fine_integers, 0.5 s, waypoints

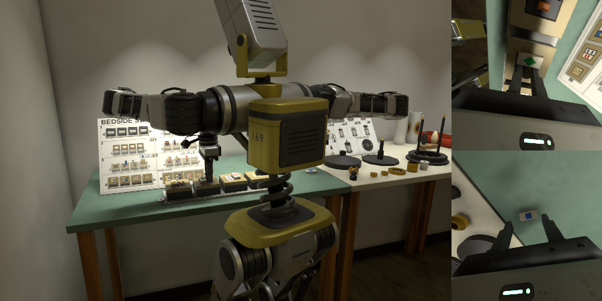R 264 -428 58, -1 0 -100, 49 87 0, 59. L 293 53 68, 1 0 -100, 98 -22 1, 19. Base. Camera -608 460 429, 85 -45 -26, -47 -88 -2
26419,-42835,5806,-7882,-30337,-3,5906,29254,5257,6775,24496,19619,73,1861,0,0,0

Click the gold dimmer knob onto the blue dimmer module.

26937,-42742,1413,-7754,-30416,-4,5906,29187,5280,6804,24508,19623,102,909,-9,4,1
